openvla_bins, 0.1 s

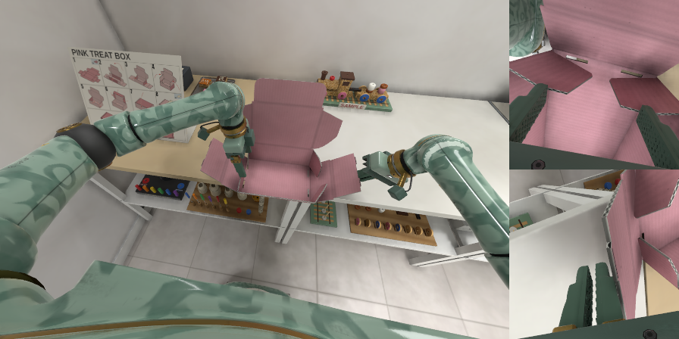R 304 27 570, -42 29 86, -87 -38 -30, 6. L -29 -27 577, 18 62 76, 14 -79 60, 91. Base. Head 10 55. Camera 1331, 0 -57 -82

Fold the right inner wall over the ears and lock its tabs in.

121 122 122 126 141 117 63 128 128 128 128 128 128 212 128 128 128 128 128
